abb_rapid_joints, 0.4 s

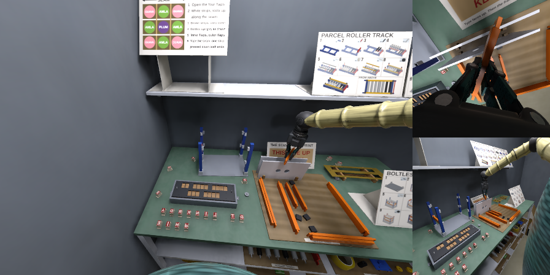R joints 130 44 27 93 120 60 62, 784 -423 251, 0 -1 -100, -60 -80 1, 11. Torso joints 791. Base. Camera 137 7 806, 81 8 -58, 10 -100 0
MoveAbsJ [129.9,43.7,26.7,93.1,120.0,59.6,62.2], vmax, fine, tool0;
g_MoveTo 11.5;
Set_torso [791.0];
Set_base [0.0,0.0,0.0];

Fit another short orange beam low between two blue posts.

MoveAbsJ [120.3,35.4,36.4,85.7,120.9,60.7,42.4], vmax, fine, tool0;
g_MoveTo 0.0;
Set_base [0.1,0.0,0.0];
